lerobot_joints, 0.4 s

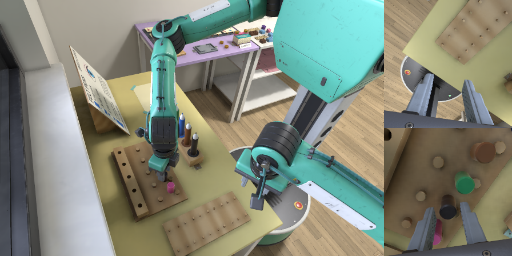R joints 70 18 -93 79 72 -78 118, 615 -45 52, 0 0 -100, -82 -58 0, 34. L joints 55 44 -59 115 81 -105 91, 477 190 201, -17 -8 -98, 43 -90 0, 40. Torso joints 663. Base. Camera 812 344 733, -41 -55 -72, -85 53 8
{"right_j1.pos": 69.5, "right_j2.pos": 18.5, "right_j3.pos": -92.6, "right_j4.pos": 79.1, "right_j5.pos": 72.2, "right_j6.pos": -77.7, "right_j7.pos": 117.6, "right_grip.pos": 30, "left_j1.pos": 55.4, "left_j2.pos": 43.9, "left_j3.pos": -59.1, "left_j4.pos": 115.4, "left_j5.pos": 80.5, "left_j6.pos": -104.8, "left_j7.pos": 90.6, "left_grip.pos": 36, "t1.pos": 663.1, "forward.pos": 0.0, "left.pos": 0.0, "turn_left.pos": 0.0}

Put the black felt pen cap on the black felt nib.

{"right_j1.pos": 68.1, "right_j2.pos": 17.9, "right_j3.pos": -92.9, "right_j4.pos": 77.5, "right_j5.pos": 71.1, "right_j6.pos": -76.4, "right_j7.pos": 116.9, "right_grip.pos": 30, "left_j1.pos": 55.4, "left_j2.pos": 43.9, "left_j3.pos": -59.1, "left_j4.pos": 115.5, "left_j5.pos": 80.5, "left_j6.pos": -104.8, "left_j7.pos": 90.6, "left_grip.pos": 36, "t1.pos": 663.1, "forward.pos": 0.1, "left.pos": 0.0, "turn_left.pos": 0.0}
